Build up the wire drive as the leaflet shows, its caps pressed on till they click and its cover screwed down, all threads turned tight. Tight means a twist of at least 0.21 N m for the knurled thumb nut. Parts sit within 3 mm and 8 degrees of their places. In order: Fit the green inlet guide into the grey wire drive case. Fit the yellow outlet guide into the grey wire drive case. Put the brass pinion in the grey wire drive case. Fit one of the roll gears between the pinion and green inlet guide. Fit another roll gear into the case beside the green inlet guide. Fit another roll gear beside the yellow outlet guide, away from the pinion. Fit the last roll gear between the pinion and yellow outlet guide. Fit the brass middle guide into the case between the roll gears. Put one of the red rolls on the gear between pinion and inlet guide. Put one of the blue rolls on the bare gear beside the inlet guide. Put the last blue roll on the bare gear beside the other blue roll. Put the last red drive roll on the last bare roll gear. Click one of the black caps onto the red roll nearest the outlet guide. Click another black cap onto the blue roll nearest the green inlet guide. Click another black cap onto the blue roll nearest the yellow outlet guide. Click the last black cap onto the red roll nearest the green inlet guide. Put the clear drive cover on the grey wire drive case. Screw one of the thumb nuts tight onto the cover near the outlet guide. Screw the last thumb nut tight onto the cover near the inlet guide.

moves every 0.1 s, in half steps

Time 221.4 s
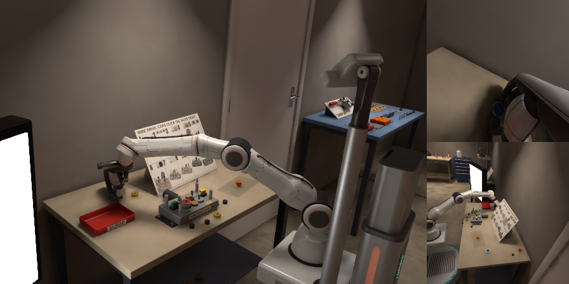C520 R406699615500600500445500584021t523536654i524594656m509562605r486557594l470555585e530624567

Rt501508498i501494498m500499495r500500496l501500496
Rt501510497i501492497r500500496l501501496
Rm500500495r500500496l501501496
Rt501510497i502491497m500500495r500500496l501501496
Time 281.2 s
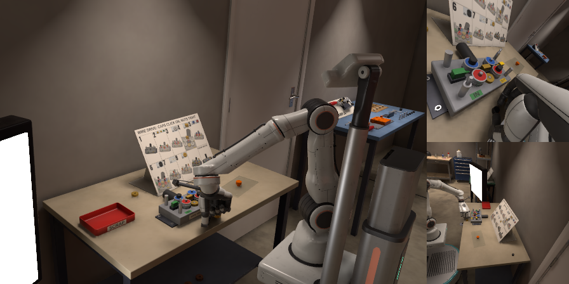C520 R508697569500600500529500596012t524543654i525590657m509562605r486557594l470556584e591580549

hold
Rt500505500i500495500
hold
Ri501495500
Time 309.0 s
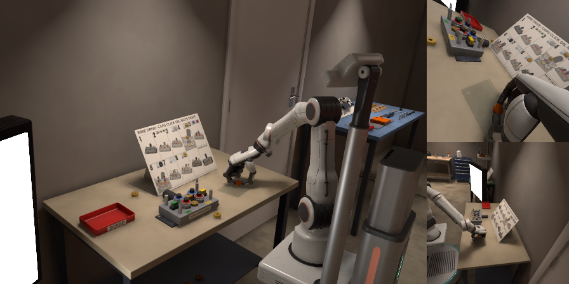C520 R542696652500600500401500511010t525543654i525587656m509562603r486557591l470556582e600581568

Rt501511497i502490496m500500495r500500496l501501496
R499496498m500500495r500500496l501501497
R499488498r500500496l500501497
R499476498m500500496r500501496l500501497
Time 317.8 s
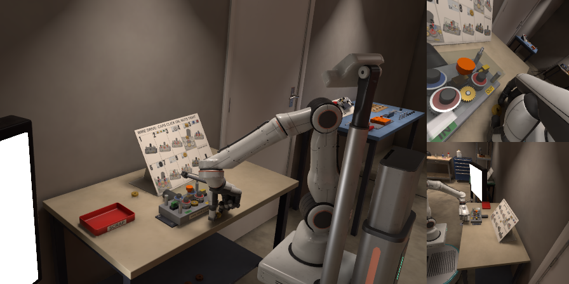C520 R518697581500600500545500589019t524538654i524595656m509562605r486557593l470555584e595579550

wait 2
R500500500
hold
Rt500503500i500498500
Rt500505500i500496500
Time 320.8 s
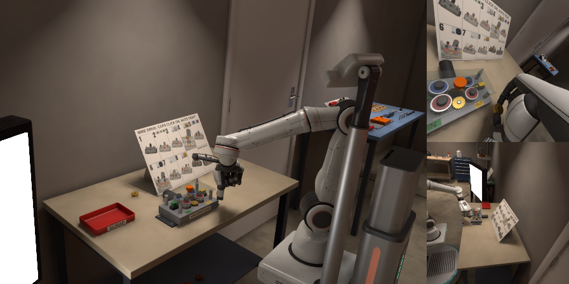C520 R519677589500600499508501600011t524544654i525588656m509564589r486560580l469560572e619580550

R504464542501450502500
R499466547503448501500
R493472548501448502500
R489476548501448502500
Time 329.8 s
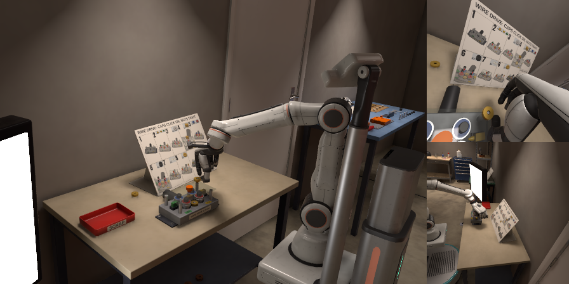C520 R499675619499600502471498596018t523539654i524594656m509562605r486558594l470555584e605579551

R478496471i500500501
R470498471
R461500485t504501500
R457500502t505503500
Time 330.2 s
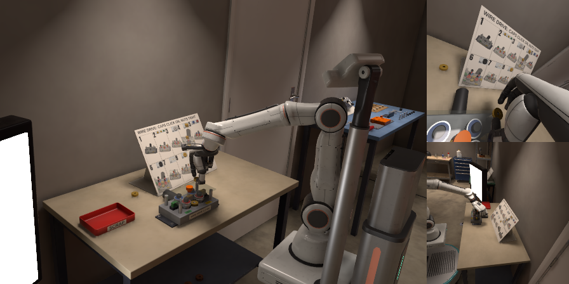C520 R493675614499600503471497596023t522533655i524594657m509562605r486558594l470555584e602579552

R461500513t505506499
R474500506t503508499i500500499
R503500457
R525500420t499502500
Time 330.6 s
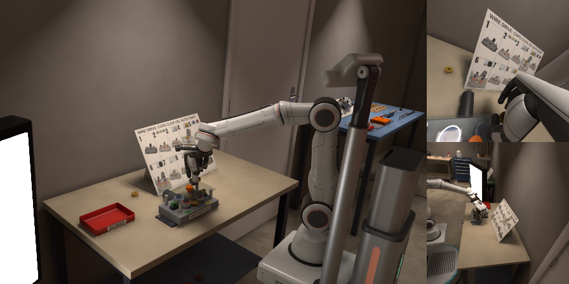C520 R489675609499600503471497596016t526541654i524595656m509562605r486558594l470555584e598579553

R531498450t498499500
R523500503t498498500
R523500528
R535500528
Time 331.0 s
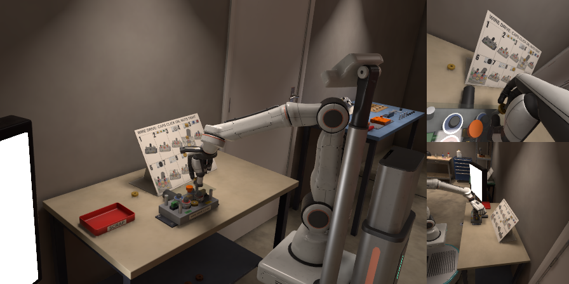C520 R493675609499600503470496595019t525539655i525597657m509562605r486558594l470555584e603579551

R547502517i499499500
R546500499i499497500
R541502488i500496499
R531500486i500495499
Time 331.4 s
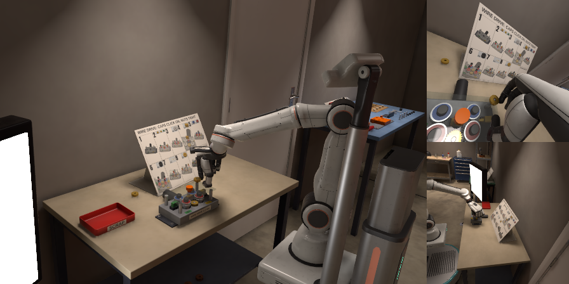C520 R502675609498600503471497596019t524539655i524597657m509562605r486558594l470555584e611579549

R517500490i500495499
Ri500499500
hold
Ri500501500
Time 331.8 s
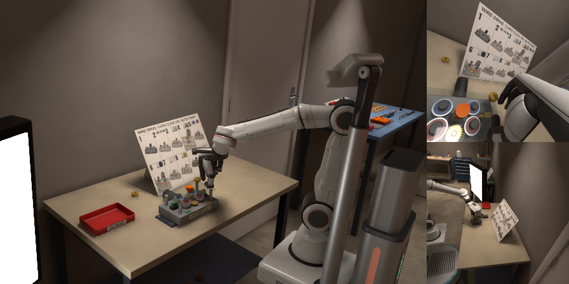C520 R504675608498600503471497596017t524539655i524594657m509562605r486558594l470555584e613579548

R498498513
R484496556
R472496583
R475500549
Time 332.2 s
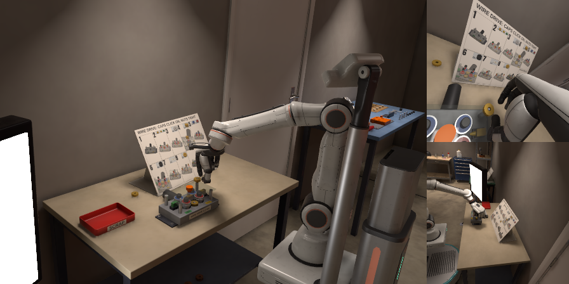C520 R500675619499600502471498596018t524539655i524594657m509562605r486558594l470555584e607579550

R481498499501500502500
R478498471
R469498470
R460498484t505501500
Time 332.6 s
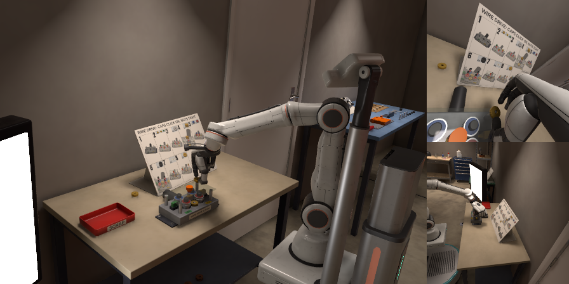C520 R495675615498600503471497596022t521535655i524594657m509562605r486558594l470555584e603579551

R457500502
R460500511t505506499
R476500502t502507499
R503500454t501506499
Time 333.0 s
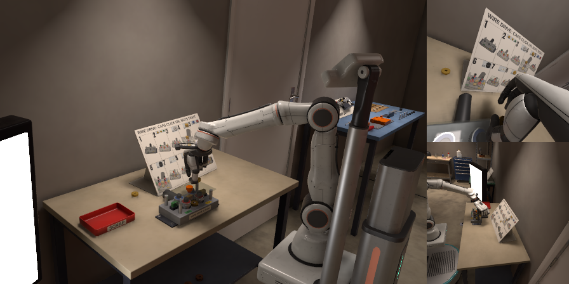C520 R488675615499600503471497596017t526540655i524594657m509562606r486558594l470555584e596579554

R524500419t499501500
R528498449t498499500
R523500500t498498500
R525500527
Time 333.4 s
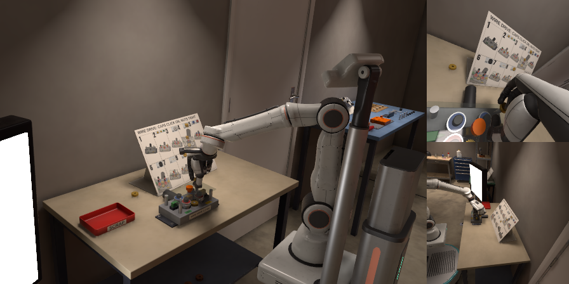C520 R492675607498600504470496595018t525539655i525594656m509562606r486558594l470555584e603579551

R533502529
R546502515
R546500499
R541500488i500496499
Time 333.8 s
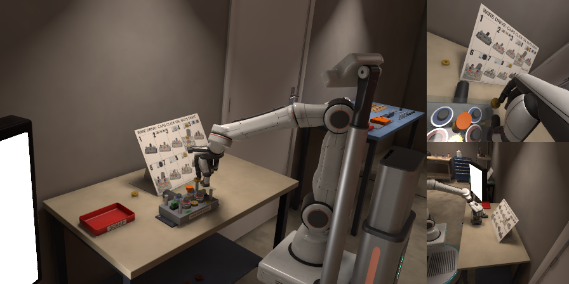C520 R500676610498600503471497596020t525539655i524598657m509562606r486558594l470555584e609579550

R529500495i500495498
R502498543i500495498
R477498580i500498499
R475500552i500500501
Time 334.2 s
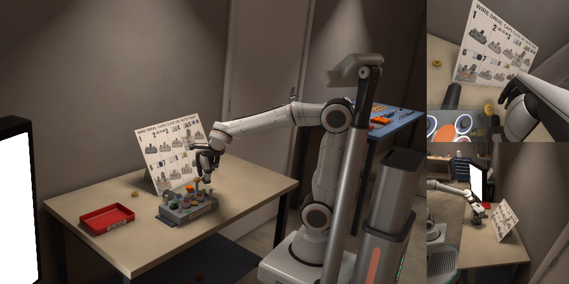C520 R500675618498600502471497596018t525539655i524594656m509562605r486558594l470555584e607579550

R480498498
R478496471
R470498471
R461498485t504502500
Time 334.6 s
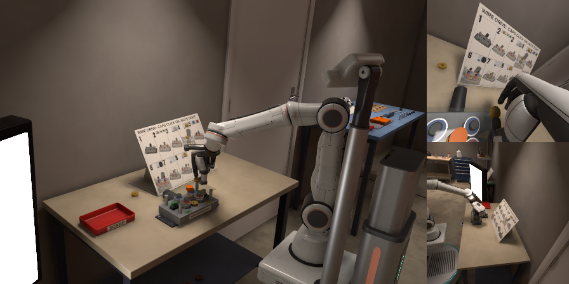C520 R495675615498600503471497596022t521535655i524594657m509562605r486558594l470555584e603579551

R457498502t505504499
R460500511
R474500503t502508498
R503500457
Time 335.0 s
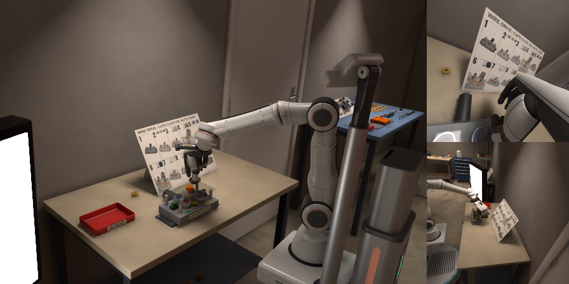C520 R488676615499600503471497596017t526540654i524594657m509562605r486558594l470555584e596579554

R525500420t499501500
R530498448t498498500
R523500500t498498501
R523500528i500500499
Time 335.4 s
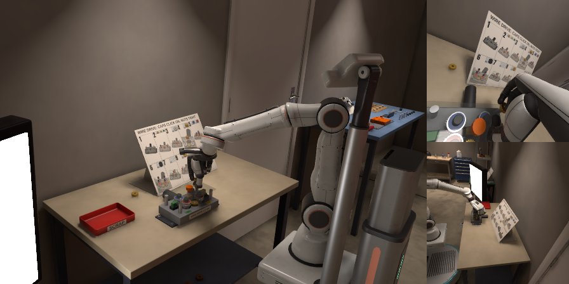C520 R492676607498600504470496595017t524539655i525594657m509562605r486558594l470555584e603579551

R532500528
R546500515
R547500498i499497499
R541502488
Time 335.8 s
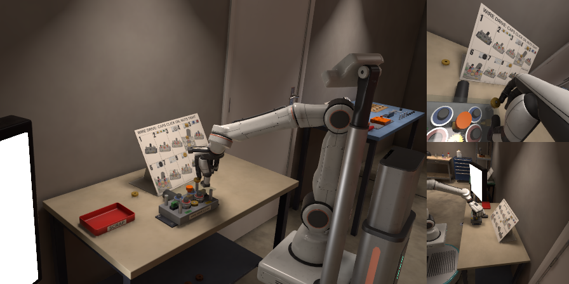C520 R501676610498600503471497596019t524539655i524598657m509562605r486558594l470555584e609579550

R528500496i500495499
R500498544i500495499
R477496580i500498500
R475500552i500501500
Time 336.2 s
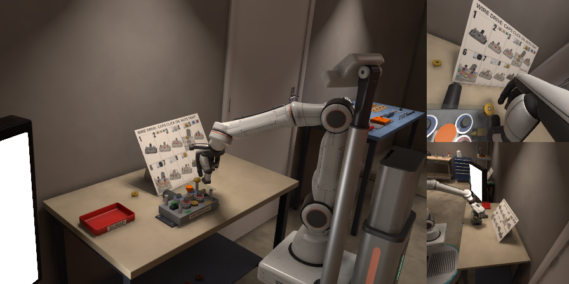C520 R499676619499600502471498596017t524539655i524594656m509562605r486558594l470555584e607579550

R481498499i500501500
R479498473t501500500
R470498471t503499500
R461498485t505501499
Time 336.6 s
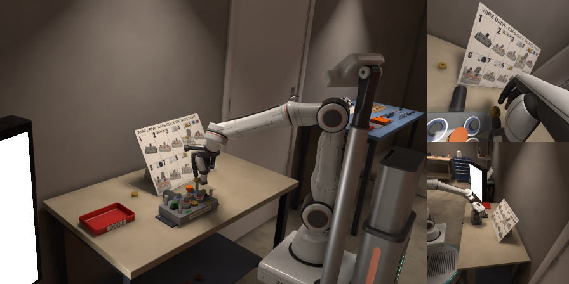C520 R495676615498600503471497596022t521535656i524595656m509562605r486558594l470555584e603579551

R457498502
R460498511t505506498
R477500511t502507498
R521500492t501506499
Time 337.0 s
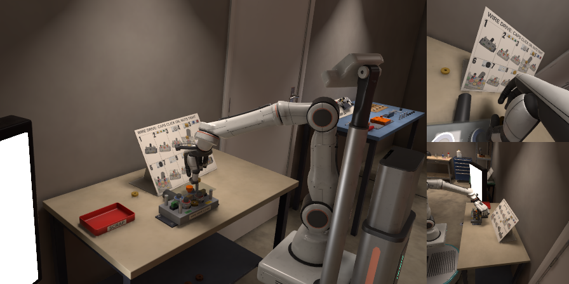C520 R488676616499600503471497596017t526540654i524595656m509562605r486558594l470555584e596579554

R554500473t499501500
R547500477t497498501
Rt495498501
hold
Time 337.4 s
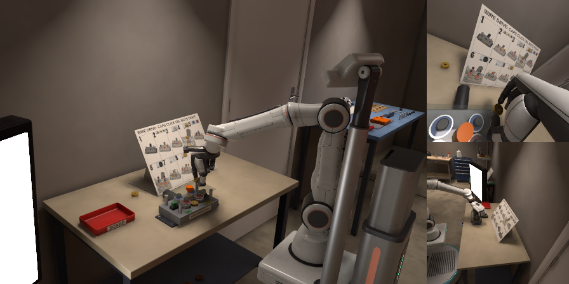C520 R495676612498600503471496596018t525539655i524595656m509562605r486558594l470555584e604579551

R500498500
hold
hold
R502498499
hold
R502498499
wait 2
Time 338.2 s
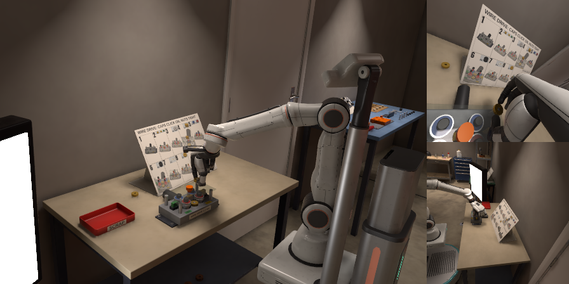C520 R495676612498600503471497596018t524539655i524595656m509562605r486558594l470555584e604579551

R489498493
R476498482
R479500464
R490502455
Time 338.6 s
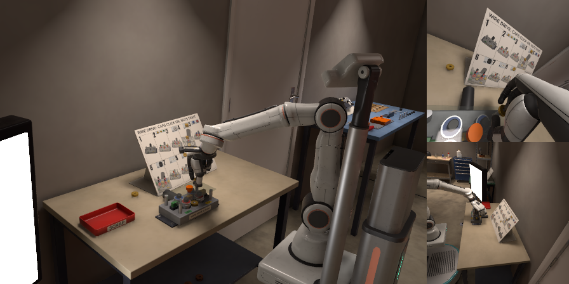C520 R492676608499600503471497596018t524539655i524595656m509562605r486558594l470555584e602579552

R504498479
R513498511
R524500530
R534500531
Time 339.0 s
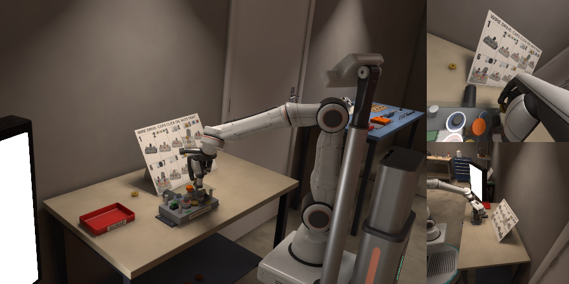C520 R492676607498600503470496595018t524539655i525595656m509562605r486558594l470555584e603579551

R545502518
R547500501
R544500488i500495499
R533500493i500493499
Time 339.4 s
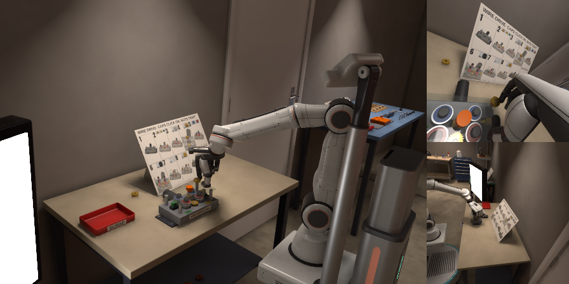C520 R501676609498600503471497596020t524539655i524598657m509562605r486558594l470555584e610579549

R504498539i500493498
R478498582i500497499
R473500557i500501500
R480500502
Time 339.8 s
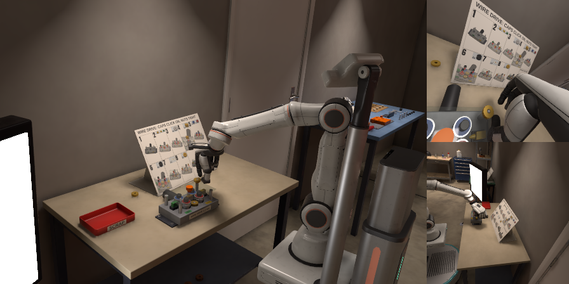C520 R499676619499600502471498596018t523539655i524593656m509562605r486558594l470555584e605579551

R479496473
R471498470t503500500
R463498484t505500500
R456498500t507502499
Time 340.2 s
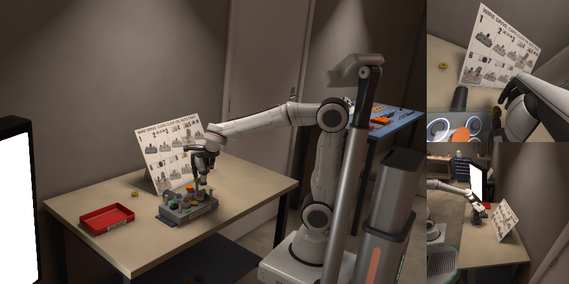C520 R494676614498600503471497596022t521535656i524594657m509562605r486558594l470555584e602579552

R460498511t505505498
R473498513t504507498
R516500495t502505499
R552502474501494502500t499501500
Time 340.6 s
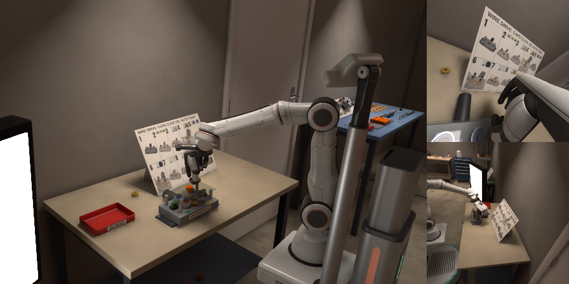C520 R489676615499600503471497596016t528540654i524594657m509562605r486558594l470555584e598579553

R547498477501470502500t497499501
R521500492500444500500t495498501
R504498502498442501500
R501498502498450501500
